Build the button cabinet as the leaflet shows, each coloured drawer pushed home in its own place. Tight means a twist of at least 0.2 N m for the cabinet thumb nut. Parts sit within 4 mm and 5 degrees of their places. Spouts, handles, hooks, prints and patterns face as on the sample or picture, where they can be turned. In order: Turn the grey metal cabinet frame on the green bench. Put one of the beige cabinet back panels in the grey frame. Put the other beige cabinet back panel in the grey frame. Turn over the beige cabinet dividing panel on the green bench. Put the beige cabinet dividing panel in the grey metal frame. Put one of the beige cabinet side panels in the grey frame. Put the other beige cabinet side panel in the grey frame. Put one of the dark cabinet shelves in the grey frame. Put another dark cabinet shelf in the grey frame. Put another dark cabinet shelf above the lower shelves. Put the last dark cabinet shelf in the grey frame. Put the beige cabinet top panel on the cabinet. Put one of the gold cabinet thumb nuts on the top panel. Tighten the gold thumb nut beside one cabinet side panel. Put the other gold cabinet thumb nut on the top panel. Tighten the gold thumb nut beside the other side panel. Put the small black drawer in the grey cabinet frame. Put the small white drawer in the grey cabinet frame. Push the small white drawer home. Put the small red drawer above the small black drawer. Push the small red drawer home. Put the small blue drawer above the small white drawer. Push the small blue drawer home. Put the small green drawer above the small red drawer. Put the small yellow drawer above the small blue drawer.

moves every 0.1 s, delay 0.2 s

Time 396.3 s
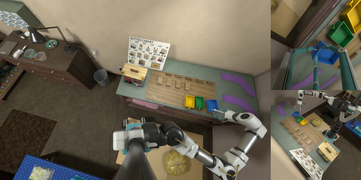C570 R686739283502595531501469595031t500483700i521512700m479512700e627682189

R447441534499458486500e517478519
R445441533499456486500e519478524
R444441534498456486500e522477531
R445441534498456486500e524478538
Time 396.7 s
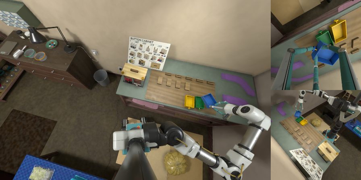C570 R672720293503595531460473587031t500483700i521512700m479513700e630676190

R444441534498456486500e525478545
R445441534498456486500
R445441533499456486500e524467550
R444442533499456486500
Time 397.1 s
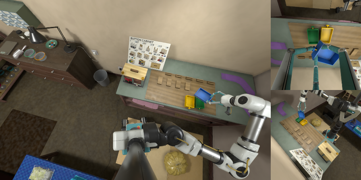C570 R655701304504595530420485558031t500483700i521512700m479513700e635670197

R443444533498456486500
R440450531498455486500
R437459528498454486500e512465558
R433471522498454486500e509472554
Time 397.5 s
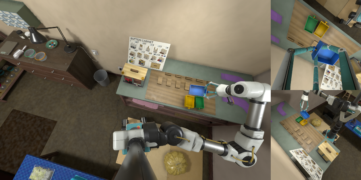C570 R638683315505595530401500514031t500483700i521512700m479513700e642661212

R428484516498454486500
R424499511498454486500
R422511506498454486500
R419520502497454486500
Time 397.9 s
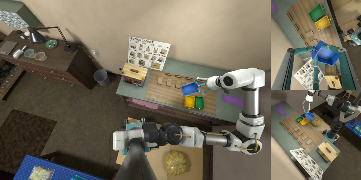C570 R617674322505595530408516464031t500483700i521512700m479512700e645652228

R417525499497454486500
R416527499497454486500
R416529498497454486500
R416529497497453486500
